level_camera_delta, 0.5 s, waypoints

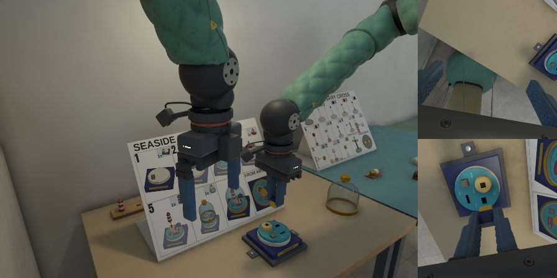R 155 367 601, 0 100 0, -52 0 86, 18. L -1 241 409, 0 100 0, 63 0 78, 110. Camera 490, -1 32 95, 100 4 0

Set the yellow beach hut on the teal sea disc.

R508546497500500500482 L500500500
